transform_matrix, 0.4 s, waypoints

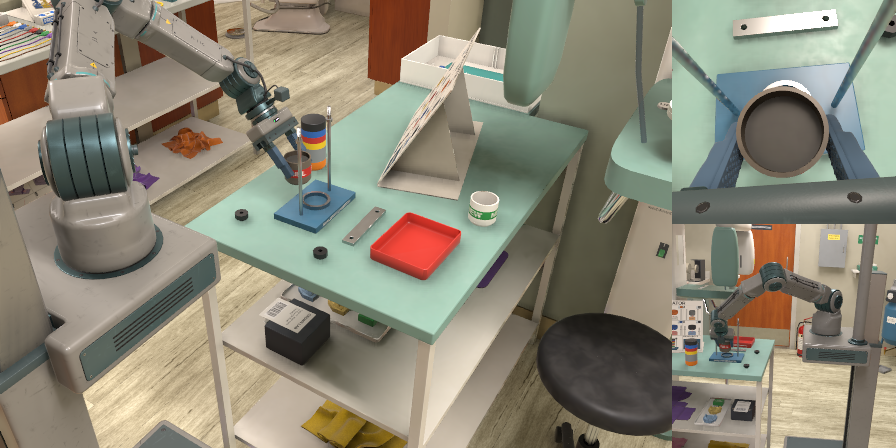R 569 3 96, 1 -64 -76, -100 -2 0, 59. Base. Camera -455 -750 820, 69 44 -57, 54 -84 0
matrix: 0.019 -1.000 0.015 0.569 -0.764 -0.024 -0.645 0.003 0.645 0.001 -0.764 0.096; gripper: 0.059
base: 0.000 0.000 0.000

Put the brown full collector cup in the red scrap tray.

matrix: 0.085 -0.994 0.072 0.572 -0.760 -0.111 -0.640 0.017 0.644 0.000 -0.765 0.183; gripper: 0.045
